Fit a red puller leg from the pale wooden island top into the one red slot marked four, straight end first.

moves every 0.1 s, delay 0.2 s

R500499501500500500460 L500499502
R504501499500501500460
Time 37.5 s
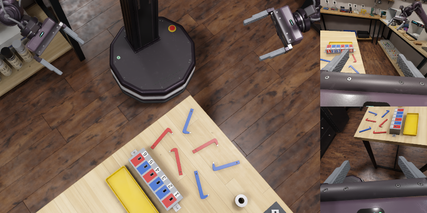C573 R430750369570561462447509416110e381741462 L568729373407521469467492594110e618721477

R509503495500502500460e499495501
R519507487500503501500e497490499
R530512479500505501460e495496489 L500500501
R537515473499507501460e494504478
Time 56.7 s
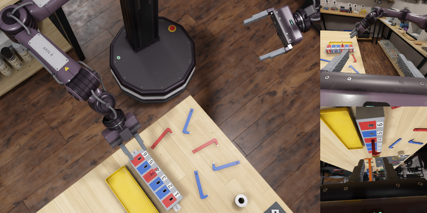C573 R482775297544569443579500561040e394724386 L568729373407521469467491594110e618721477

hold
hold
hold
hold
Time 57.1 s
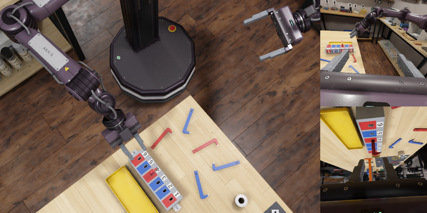C573 R482775297544569443579500561040e394724386 L568729373407521469467491594110e618721477

hold
hold
hold
hold
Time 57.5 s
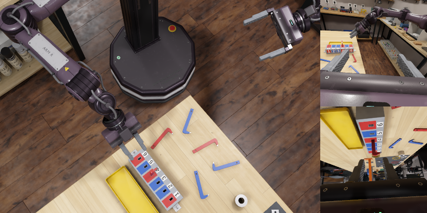C573 R482775297544569443579500561040e394724386 L568729373407521469467491594110e618721477

done
